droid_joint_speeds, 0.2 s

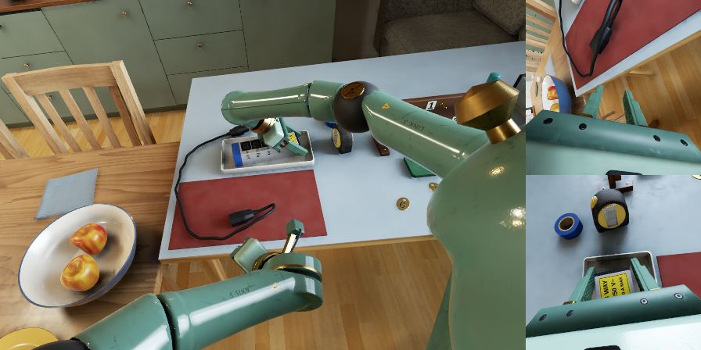R joints 99 30 -109 40 133 -139 19, 569 -454 26, -50 -48 -72, -69 72 0, 61. L joints 115 -7 -120 110 69 -87 -116, 486 -90 34, 67 -18 -72, -73 2 -69, 36. Torso joints 203. Camera 249 94 615, 43 -51 -75, -82 -56 -10

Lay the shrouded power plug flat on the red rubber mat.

[0.05, 0.06, 0.00, 0.12, 0.05, -0.02, 0.06, 0.45, 0.00, 0.00, 0.00, 0.00, 0.00, 0.00, 0.00, 0.67, 0.000]
